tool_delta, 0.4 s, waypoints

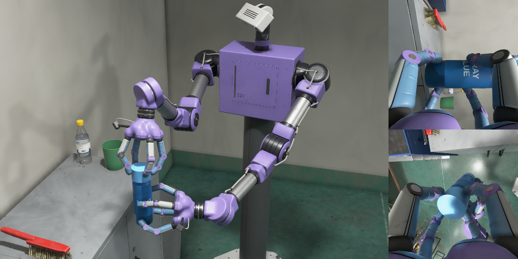R -196 810 1345, -11 92 -36, 88 26 39, 64, tips 0 -41 179, 43 0 179, 0 43 179, -42 0 178. L -192 964 1338, -99 0 10, -7 -73 -68, 85, tips 0 54 178, 51 4 177, -5 -51 177, -50 -6 177. Camera 1089, -1 44 90, 100 2 0

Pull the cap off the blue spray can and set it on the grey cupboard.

R500500499500500500485t500510497i484500494m501485495r513500496 L499501500500500500485t499477492i470479487m524530487r528525488
